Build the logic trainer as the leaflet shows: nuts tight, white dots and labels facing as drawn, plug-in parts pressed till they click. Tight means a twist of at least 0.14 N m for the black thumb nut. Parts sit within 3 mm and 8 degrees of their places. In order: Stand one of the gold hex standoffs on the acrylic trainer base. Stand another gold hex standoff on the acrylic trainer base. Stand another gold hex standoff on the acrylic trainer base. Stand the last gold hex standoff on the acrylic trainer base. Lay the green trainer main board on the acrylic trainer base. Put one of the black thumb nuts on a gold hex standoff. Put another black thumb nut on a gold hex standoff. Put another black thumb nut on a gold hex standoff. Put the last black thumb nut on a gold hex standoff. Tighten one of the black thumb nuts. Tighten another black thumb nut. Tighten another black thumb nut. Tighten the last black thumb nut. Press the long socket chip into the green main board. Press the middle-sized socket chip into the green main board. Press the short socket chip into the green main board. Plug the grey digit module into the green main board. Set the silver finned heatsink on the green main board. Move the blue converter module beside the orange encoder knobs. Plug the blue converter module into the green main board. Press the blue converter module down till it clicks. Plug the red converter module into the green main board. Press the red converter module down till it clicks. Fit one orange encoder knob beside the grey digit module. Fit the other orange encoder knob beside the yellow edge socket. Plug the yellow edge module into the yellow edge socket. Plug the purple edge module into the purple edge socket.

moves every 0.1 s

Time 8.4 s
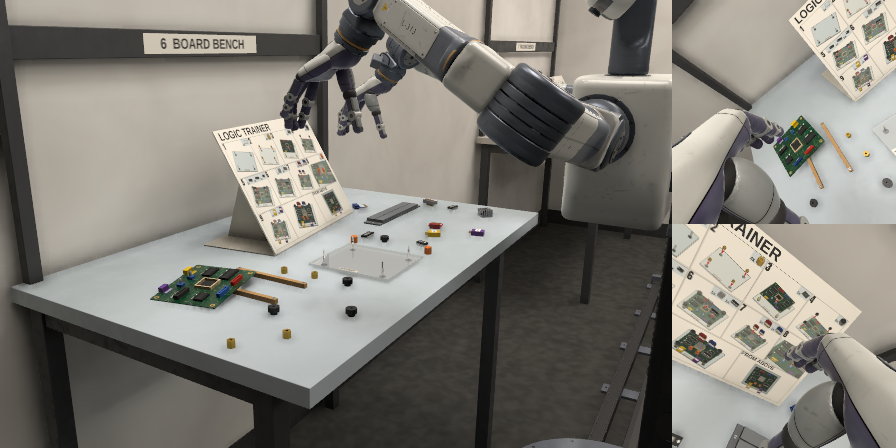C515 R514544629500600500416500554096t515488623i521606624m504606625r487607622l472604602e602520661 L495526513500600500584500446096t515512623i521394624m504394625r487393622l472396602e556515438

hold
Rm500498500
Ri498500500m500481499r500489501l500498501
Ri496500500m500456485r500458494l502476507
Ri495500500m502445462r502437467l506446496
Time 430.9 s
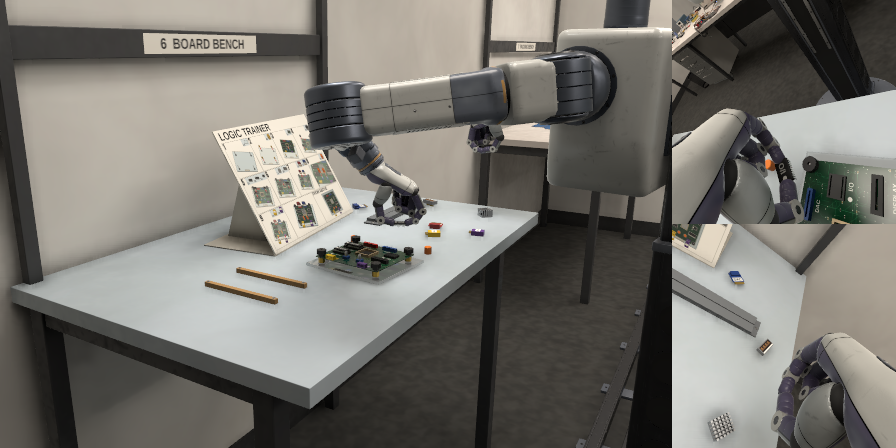C515 R597564662500600500425500566000t517541604i520551606m506544567r490542559l479541553e698527653 L531585563503600500400503508010t518471606i518437608m507455563r490457556l478458551e499520490

Rt501507496i501494496r500501497l500501498 L493505489500520500500
Rt501502499i501498499m500500497l500501498 L494507489500520501500e500500512
Rt500498501i500502501m500500497r499501498l500501498 L495509490500521501500e500500513
Rm500501500r499500500l501500500 L495510492499521500500e500501513
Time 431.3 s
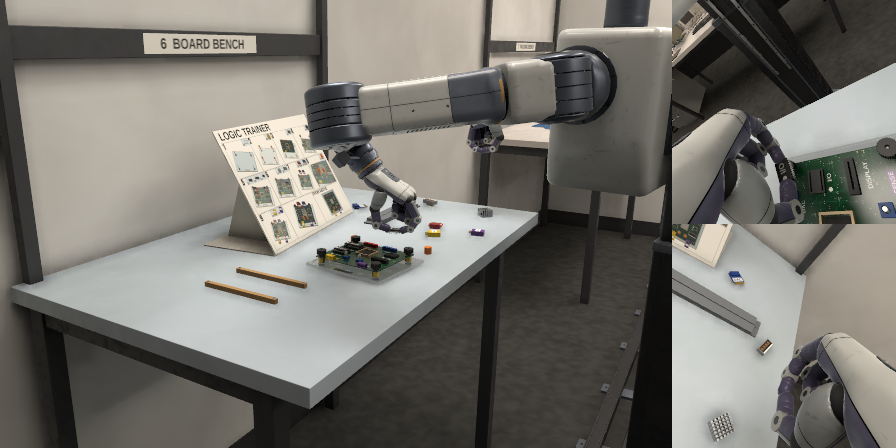C515 R597564662500600500425500566000t517541604i520552607m507544563r490543556l478542551e698527653 L529588558502600500407502536010t518471606i518437608m507455563r490457556l478458551e499521493

Rm500500502r500499502l501499502 L496513494499520500500e500503512
Rt501503498i501497498m500499504r500499503l501498503 L497514496500519500500
Rt502509495i502491494m500499503l500499502 L499515497500516500500
Rt502513492i502488491m500500501r500501500l500501500 L500515499500511500500
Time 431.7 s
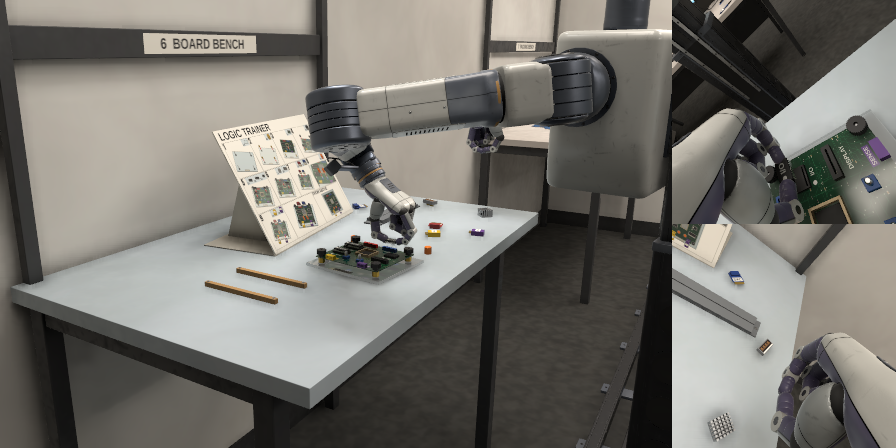C515 R597564662500600500425500566000t518541604i519552606m506544566r490542559l479540553e698528653 L528593556503600499420503560010t518471606i518437608m507455563r490457556l478458551e499523499

Rt501509495i502491495m500500497r500501497l500501498 L500511499
Rt501504498i502496498 L500505500500502501500
Rt500499501i500500501m500500497l500501498
Rt500498501i500502501m500501499 Lt499497499r500499500
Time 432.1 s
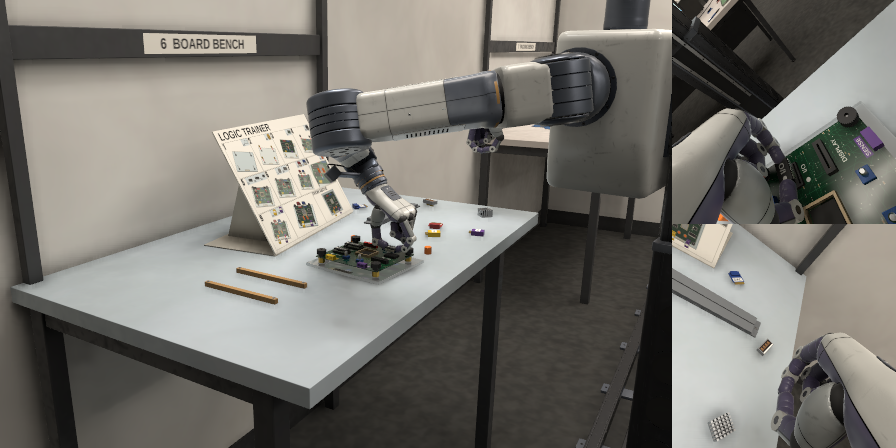C515 R597564662500600500425500566000t518541604i521551607m507544563r490543556l478542551e698528653 L528596556502600499423502564010t518471606i518437608m507455563r490457556l478458551e500524500

Rm500501502r500500501l501500501
Ri500500499m500500503r500499503l501498503
Rt501506497i501493496m500499504r500499503 L500502500
Rt502512493i502488492m500500501 L500503500
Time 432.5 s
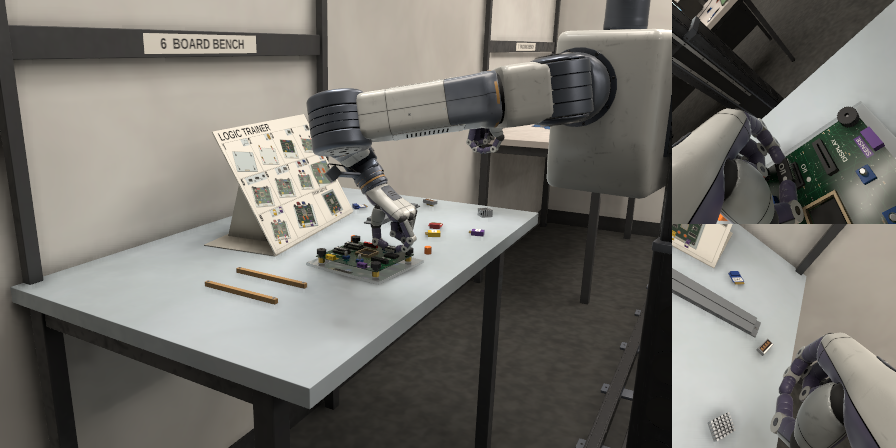C515 R597564662500600500425500566000t517540604i520552606m507544566r490542559l479540553e698528653 L528596556502600499423502563010t517471607i518437608m507455563r490457556l478458551e500524500

Rt502513493i502489493m500501499r500501498l500501499 L500504500
Rt501508496i501493496m500500497l500501498 L500503501
Rt501502498i501498499m500500497 L500504500
Rt500499500i500502501m500500497r500501498l500501498 L500504500
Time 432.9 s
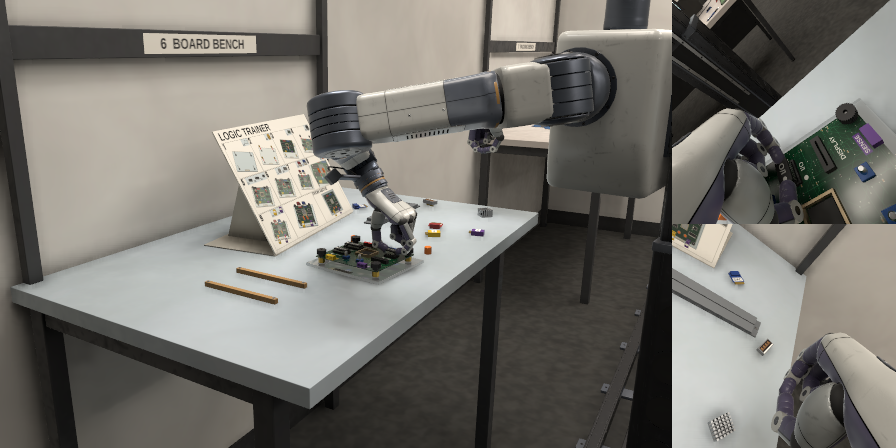C515 R597564662500600500425500566000t517541605i520551606m507544564r490543557l478541552e698528653 L528598556502600499423502563010t517471607i518437608m507455563r490457556l478458551e500525500

Rt500499500m500501500r500500499l501500500 L500504500
Rt500499500m500500503r500499502l501499501 L500503500
Rt501503498i501497498m500499504r500498503l501499503
Rt502509495i502491495 L500500500
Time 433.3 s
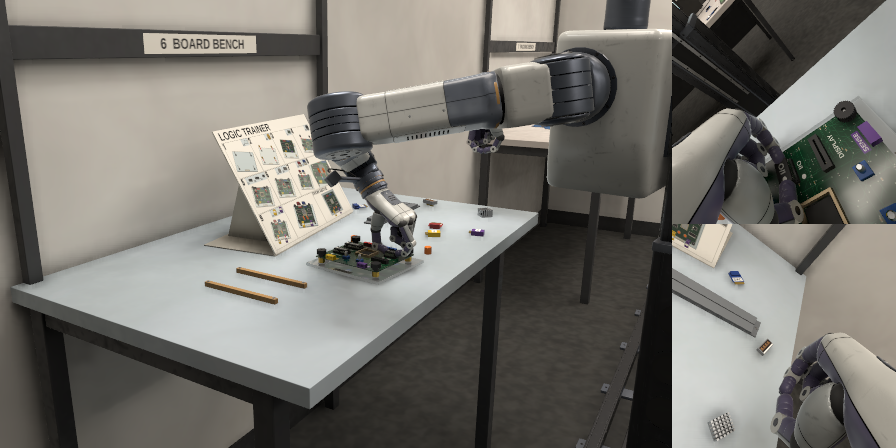C515 R597564662500600500425500566000t517540604i520552607m507544565r490542558l479541553e698528653 L528599556502600499423502563010t517471607i518437608m507455563r490457556l478458551e500525501

Rt502513492i502488492m499500500r499500500l500501500
Rm500501498r500501498l500501498
Ri503490493r500501498
Rt502511493m500501498r500501498
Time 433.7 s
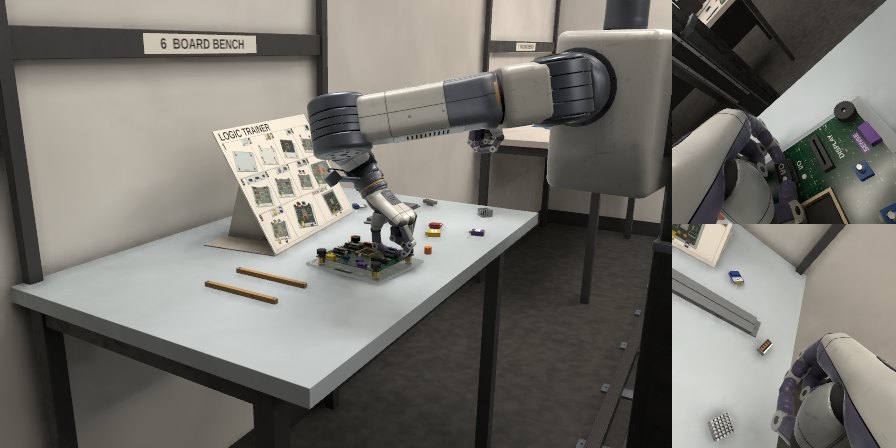C515 R597564662500600500425500566000t517541604i519551606m507545564r490542557l478542552e698528653 L528599556502600499423502563010t517471607i518437608m507455563r490457556l478458551e500525501

Ri503491493l500500499
Rt502509494i503492494m500500498r500501498 Li501506497
Rt501504497i502496497m500501497r500501498l500501498 Lt500499499i501503499
Rt500499500i501501500r500501498 Lt500501500i500499500
Rt500497501i501503501m500500499 Lt500503500i500497500
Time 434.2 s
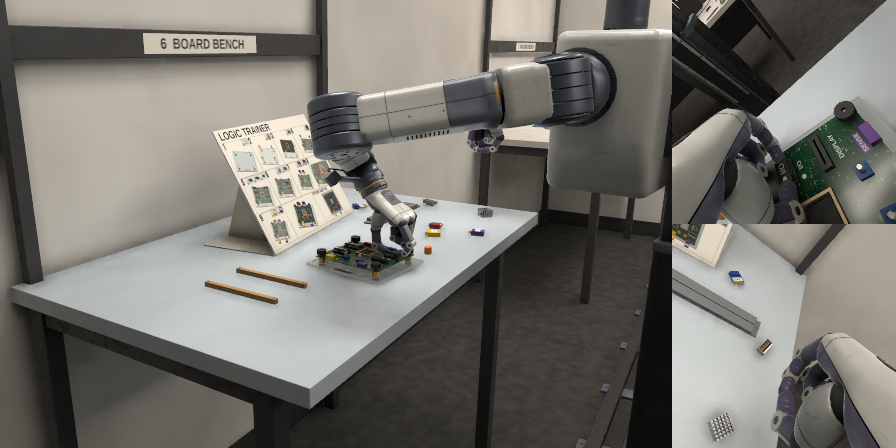C515 R597564662500600500425500566000t518541604i521551606m506546561r490543555l478542550e698528653 L528599556502600499423502563011t517471607i518436608m507455563r490457556l478458551e500525501

Rt500497501i499503501m500499503r500499502l501499502 Lt499505501i499496500
Rt500499500i499500500m500498505r500498504l501498504 Lt499506500i499494500m500501504r500502504l501502502
Rt501507497i501493497m500499505r500499504 Lt499503500m500502507r500501503l501502503
Rt502513493i502488493m500500502 Lt500501499m500502507r500502507l501502506
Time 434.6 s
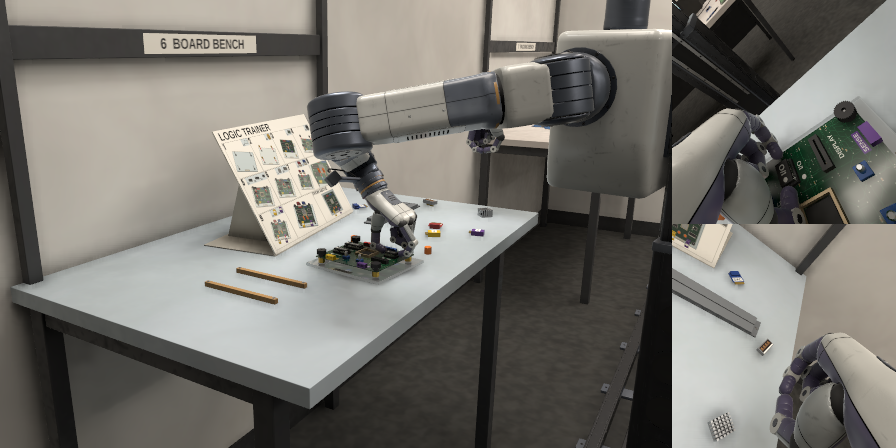C515 R597564662500600500425500566000t518540604i521552606m506544565r490542558l479541553e698528653 L528599556502600499423502563019t516477607i517430608m507457567r490458559l479460553e500525501

Rt502513493i502489493m500500499r499501499l500501499 L500500500i500500499m500500506r500500504
Rt501508495i500493495m500500497r499501497l500501498 L500498500t500499499m500499504r500500504l500501503
Rt501503498i501497498 L500496500m500499503r500500502l500500502
Rt501498501i501502501m500500497r500501498l500501498 L500494500r500500502l500500502
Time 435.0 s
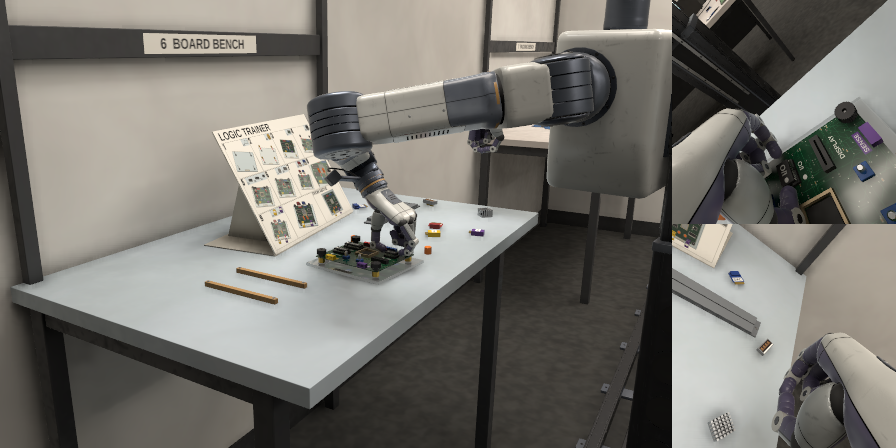C515 R597564662500600500425500566000t517541604i520551606m506544563r490543556l478542552e698528653 L528598556502600499423502563018t516476606i517430607m507457573r490459564l479461558e500525500

Rt500497501m500501499l500500499 L500494500
Ri500502501m500500502r500499502l501499501 L500495500r500501501
Rt500501500i500499500m500499504r500498503l501498503 L500497501r500501501
Rt501508496i501493496m500499504r500499503l501499503
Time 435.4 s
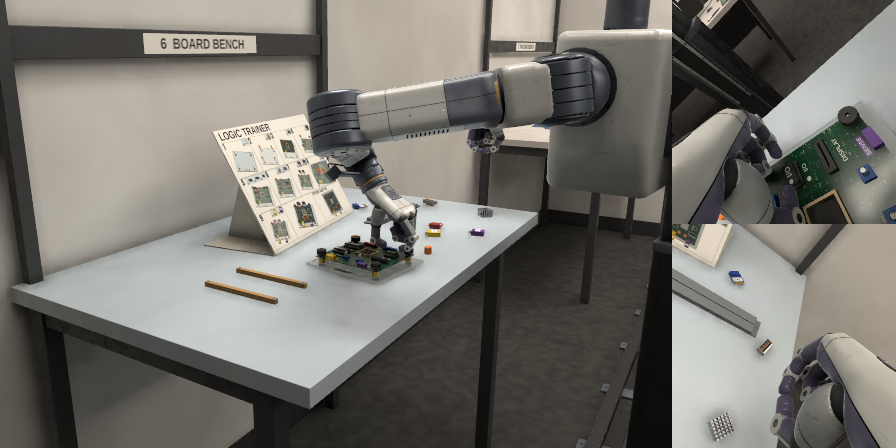C515 R597564662500600500425500566000t517539604i520553607m506544564r490542557l478541552e698528653 L528596556502600499423502563018t516476606i517430607m507456574r490459565l479461559e500524500

Rt502514493i502488492m500500501r500500501l500500501
Rt502511494i501490493m500501498r500501498l500501498 Lt501496500i501504500
Rt502506497i500495497m500500497
Rt502500500i501499500m500500497r500501498l500501498 Lt501496500i501504500
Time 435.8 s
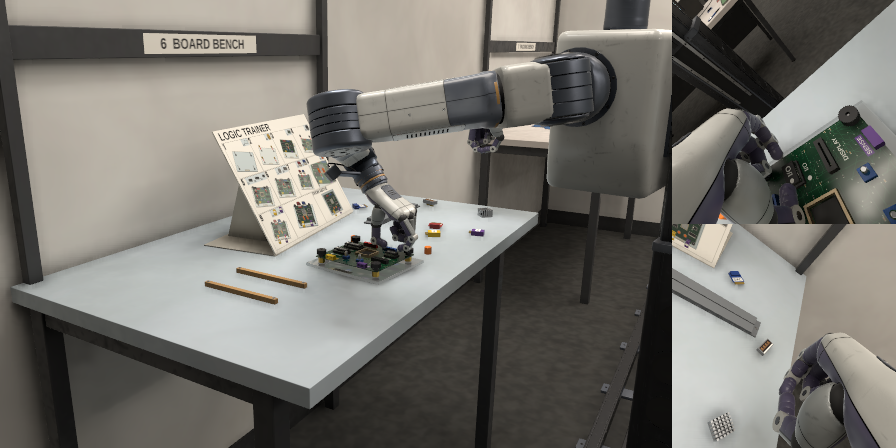C515 R597564662500600500425500566000t517541604i520551606m506545564r490542557l478541552e698528653 L528596556502600499423502563014t517473606i518433607m507456574r490460565l479461559e500524500

Rt501498501i500502501m500501498r500501498 Li500504500
Rt500498501m500500501r500500501l501500501 Lt500498500i500504500
Rm500500503r500499502l501499502 Lt500498500i500504500
Rt500504498i500496498m500499504r500499503l501499503 Lt500497500i500504500
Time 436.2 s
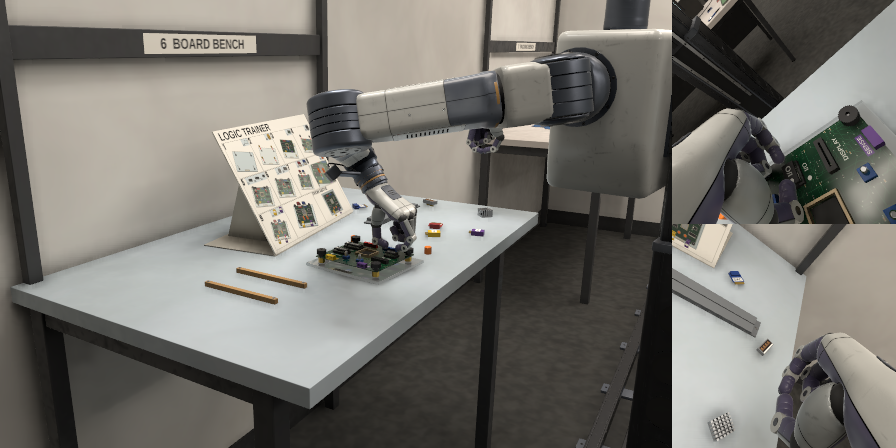C515 R597564662500600500425500566000t517539605i520553607m506544564r490543557l478541552e698528653 L528596556502600499423502563009t517470606i518438607m507456574r490460565l479461559e500524500

Rt502510494i502490494 Lt500497500i500504500
Rt502513492i502488492m500500499r500500499l500500499 Lt500497500i500504500
Rt501508495i502493495m500500497r500501497 Lt500497500i500505500
Rt501503498i501497498l500501498 Lt500497500i500505500
